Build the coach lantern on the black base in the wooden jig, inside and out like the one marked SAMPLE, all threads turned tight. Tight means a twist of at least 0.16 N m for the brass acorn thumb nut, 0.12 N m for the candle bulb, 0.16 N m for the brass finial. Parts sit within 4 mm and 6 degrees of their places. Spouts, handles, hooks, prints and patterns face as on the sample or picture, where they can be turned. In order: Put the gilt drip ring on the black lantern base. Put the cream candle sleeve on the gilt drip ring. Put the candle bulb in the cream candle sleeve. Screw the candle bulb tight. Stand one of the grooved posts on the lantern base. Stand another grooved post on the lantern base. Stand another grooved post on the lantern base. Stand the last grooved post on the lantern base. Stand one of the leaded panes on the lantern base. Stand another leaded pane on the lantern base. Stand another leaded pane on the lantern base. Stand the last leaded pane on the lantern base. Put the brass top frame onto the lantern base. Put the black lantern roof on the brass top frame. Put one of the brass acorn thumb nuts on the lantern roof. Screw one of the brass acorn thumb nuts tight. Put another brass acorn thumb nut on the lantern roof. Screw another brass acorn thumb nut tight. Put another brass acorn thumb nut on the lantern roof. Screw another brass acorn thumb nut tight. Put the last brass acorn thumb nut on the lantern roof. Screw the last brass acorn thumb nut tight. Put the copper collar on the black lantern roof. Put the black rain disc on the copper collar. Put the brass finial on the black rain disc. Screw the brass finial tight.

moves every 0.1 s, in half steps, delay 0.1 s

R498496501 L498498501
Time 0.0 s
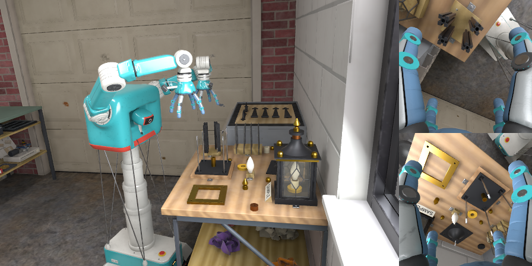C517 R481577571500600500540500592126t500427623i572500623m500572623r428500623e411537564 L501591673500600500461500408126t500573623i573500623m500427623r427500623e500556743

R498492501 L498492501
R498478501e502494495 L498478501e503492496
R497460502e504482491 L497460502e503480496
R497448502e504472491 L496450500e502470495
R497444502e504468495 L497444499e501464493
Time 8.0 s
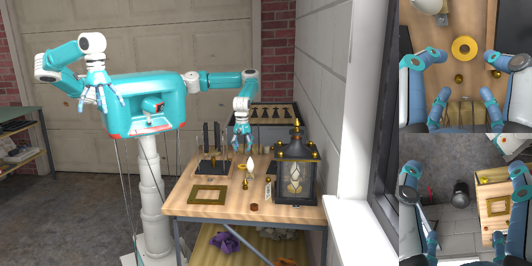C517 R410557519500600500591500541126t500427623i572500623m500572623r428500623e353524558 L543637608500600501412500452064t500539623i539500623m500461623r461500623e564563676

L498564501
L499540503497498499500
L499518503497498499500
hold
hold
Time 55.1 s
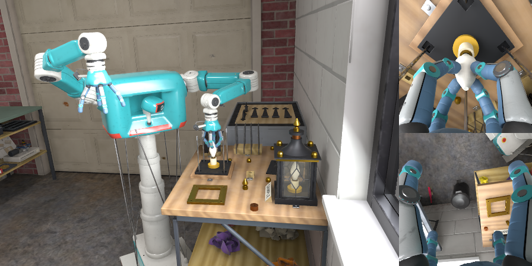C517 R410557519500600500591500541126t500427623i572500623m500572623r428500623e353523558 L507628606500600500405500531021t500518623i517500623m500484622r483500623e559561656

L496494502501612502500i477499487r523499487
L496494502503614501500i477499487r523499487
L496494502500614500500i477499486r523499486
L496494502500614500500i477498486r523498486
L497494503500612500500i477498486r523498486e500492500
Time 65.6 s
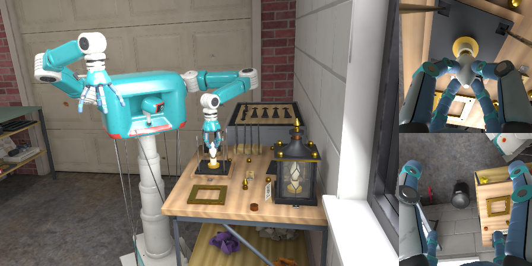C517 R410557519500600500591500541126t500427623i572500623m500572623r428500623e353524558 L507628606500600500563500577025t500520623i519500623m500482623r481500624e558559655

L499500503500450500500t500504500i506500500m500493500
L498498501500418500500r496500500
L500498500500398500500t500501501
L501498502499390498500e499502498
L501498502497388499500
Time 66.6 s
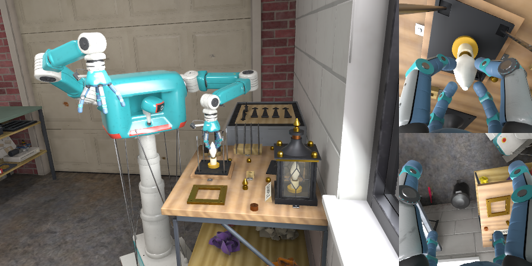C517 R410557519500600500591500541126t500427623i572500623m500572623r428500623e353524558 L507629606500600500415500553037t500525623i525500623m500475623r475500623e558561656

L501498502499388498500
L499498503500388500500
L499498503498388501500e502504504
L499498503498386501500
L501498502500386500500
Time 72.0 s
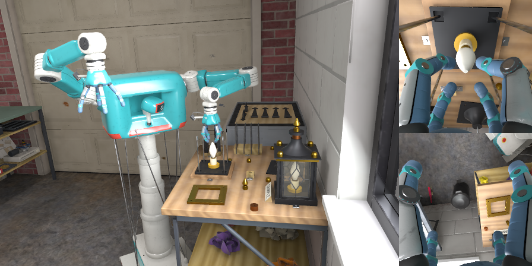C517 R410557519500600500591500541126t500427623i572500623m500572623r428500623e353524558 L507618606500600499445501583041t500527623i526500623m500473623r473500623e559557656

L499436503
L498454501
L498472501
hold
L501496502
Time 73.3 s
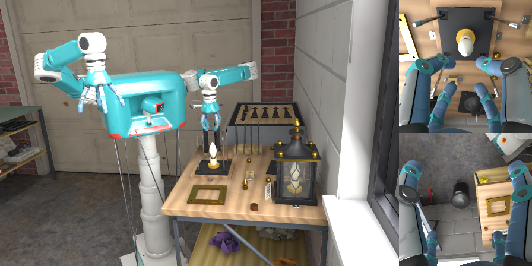C517 R410557519500600500591500541126t500427623i572500623m500572623r428500623e353524558 L507607606500600500445500583041t500527623i526500623m500473623r473500623e558550658

hold
hold
B499500504
B498500510
B496500520
R500496504 B494500529
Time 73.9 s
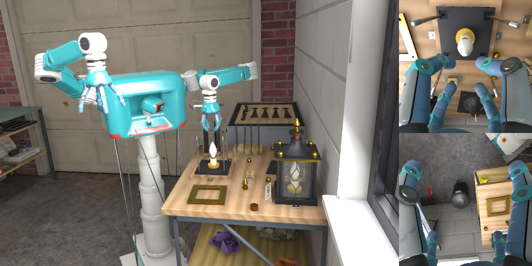C517 R411557519500600500591500541126t500427623i572500623m500572623r428500623e353524558 L507607607500600500444500583041t500527623i526500623m500473623r473500623e558550659

L500496506500500500500 B493501535
R501496502 B492502542
R502498499 B490503549
B489505557
L499498502 B488506566
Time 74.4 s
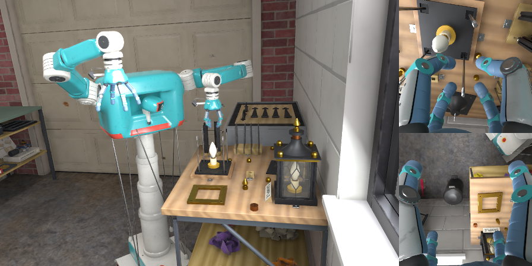C517 R426557523500600500585500552126t500427623i572500623m500572623r428500623e364524554 L510607622500600500434500575041t500527623i526500623m500473623r473500623e554550680

R500498502 B486507575
B485509583
B484510593
R502498502 L502498502 B483512599
B483514605
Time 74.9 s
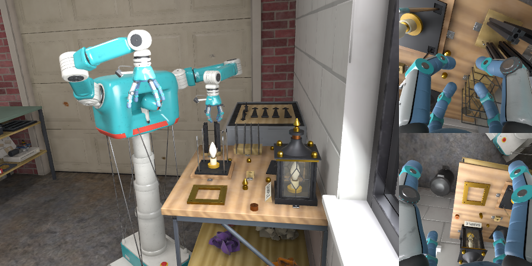C517 R450557532500600500572500569126t500427623i572500623m500572623r428500623e383524549 L512607647500600500420500560041t500527623i526500623m500473623r473500623e543550712

B482516609
R502498500 L500498500 B481518611
R500498500500498500500 L500498502500498500500 B481520612
B481523611
B481526612
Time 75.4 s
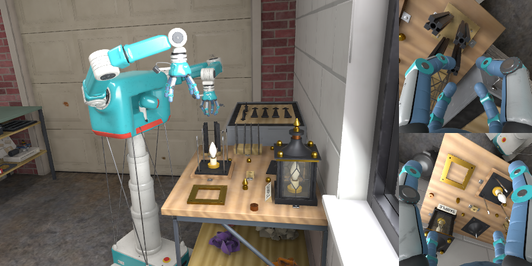C517 R481557553500600500549500587126t500427623i572500623m500572623r428500623e412524549 L507607680500600500406500534041t500527623i526500623m500473623r473500623e517550752

R502498501 B481528611
B481530608
B481533604
B482536600
B483538596
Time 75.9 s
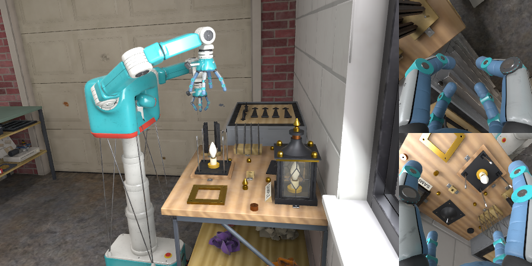C517 R506557581500600500521500598126t500427623i572500623m500572623r428500623e441524557 L493607710500600500400500504041t500527623i526500623m500473623r473500623e482550782

B484540591
R497498500 B486543585
B489545578
L501498499 B492547572
R501498499 B495548566
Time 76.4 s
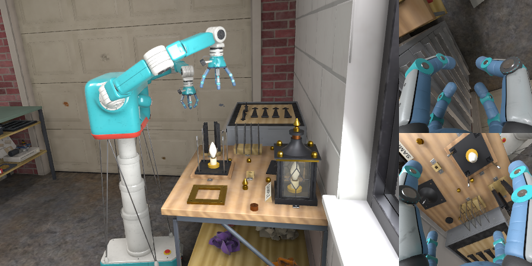C517 R517557606500600500499500600126t500427623i572500623m500572623r428500623e459524568 L477607729500600500402500483041t500527623i526500623m500473623r473500623e450550797

B497549559
R500498500500502500500 L500498500500502500500 B500550549
R499498498 B503552537
L501498502
R502498499
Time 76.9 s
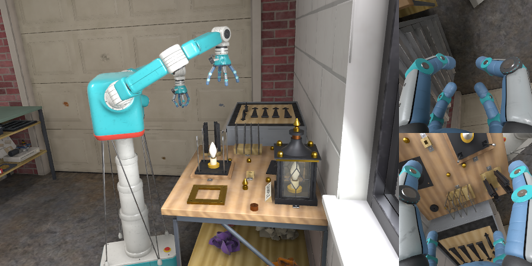C517 R525557627500600501482499598126t500427623i572500623m500572623r428500623e475524581 L464607742500600500406500466041t500527623i526500623m500473623r473500623e426550804

R499498488 L501496492
hold
hold
hold
hold
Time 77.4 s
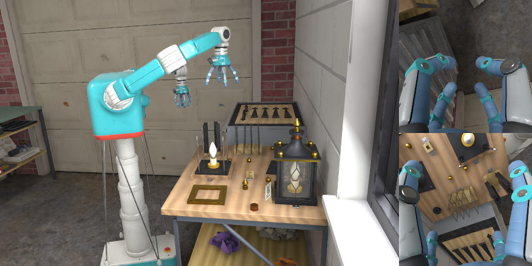C517 R523557621500600501487499599126t500427623i572500623m500572623r428500623e471524577 L467606739500600500404500470041t500527623i526500623m500473623r473500623e432550802

R500498497
hold
hold
B500500501 E499500
E488499
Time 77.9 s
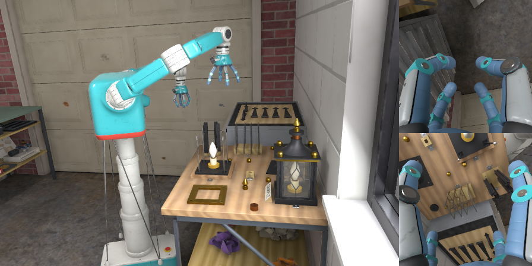C517 R525557625500600500484500599126t500427623i572500623m500572623r428500623e473524579 L466607740500600500405500468041t500527623i526500623m500473623r473500623e430550803

R496498505 L495496504 E466498
R498494494 L499498498 E436496
R501502492 L505498493 E405494
L502498496 E377492
R493494502 L494496500 E356490
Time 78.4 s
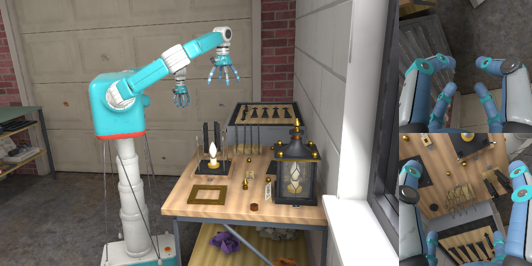C517 R525557625500600500484500599126t500427623i572500623m500572623r428500623e473524579 L466607740500600500405500468041t500527623i526500623m500473623r473500623e429550803

R497494505 L493498503 E342489
R500498504 E337489
L500498500 E340490
R498498500 E353490
E373492
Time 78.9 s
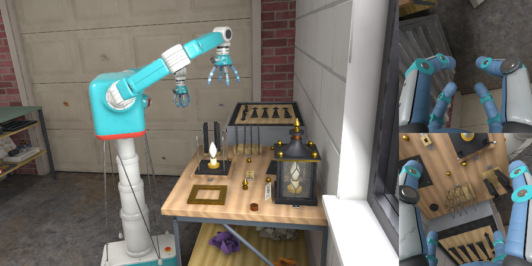C517 R526557625500600500484500599126t500427623i572500623m500572623r428500623e474524579 L466607741500600500405500468041t500527623i526500623m500473623r473500623e429550803

E400493
E432496
hold
hold
hold
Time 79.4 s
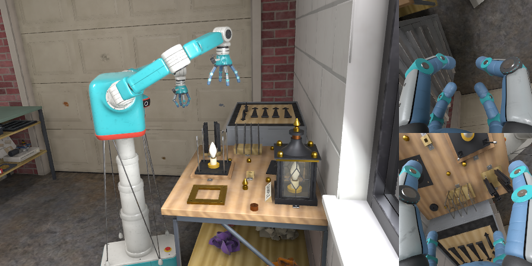C517 R525557626500600500484500599126t500427623i572500623m500572623r428500623e474524580 L466607741500600500405500468041t500527623i526500623m500473623r473500623e429550803

hold
hold
hold
hold
R490508507500494500500t500507500i493500500m500493500r507500500
